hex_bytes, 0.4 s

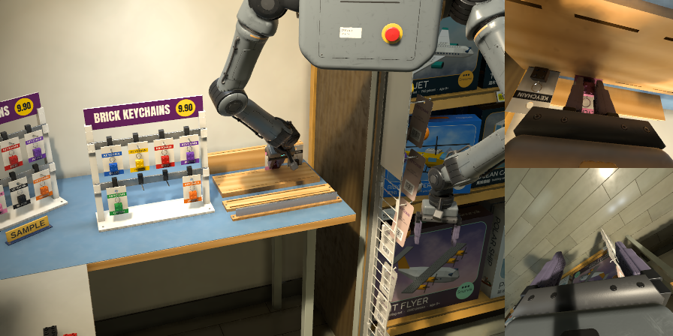R 524 965 1489, 0 100 0, -99 0 17, 94. L 68 951 1998, -19 80 58, -95 1 -32, 23. Base. Camera 992, -1 44 90, 100 1 0

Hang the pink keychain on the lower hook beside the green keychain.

800800800800800800000951A05597800800800D28800800800
